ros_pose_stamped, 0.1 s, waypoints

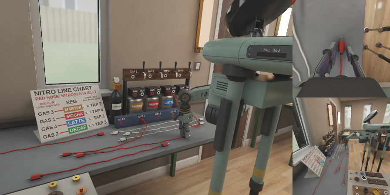R 544 -104 769, -2 -14 -99, -100 9 0, 29. Base. Camera -259 665 1271, 83 -49 -25, -50 -87 5
pose: {position: {x: 0.5441, y: -0.1042, z: 0.7686}, orientation: {x: 0.672, y: -0.737, z: 0.045, w: 0.053}}
gripper: {position: 0.0294}
base: {forward: 0.0000, left: 0.0000, turn_left: 0.000}

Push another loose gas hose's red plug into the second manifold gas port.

pose: {position: {x: 0.5440, y: -0.1042, z: 0.7603}, orientation: {x: 0.672, y: -0.737, z: 0.046, w: 0.051}}
base: {forward: -0.0002, left: 0.0002, turn_left: 0.000}
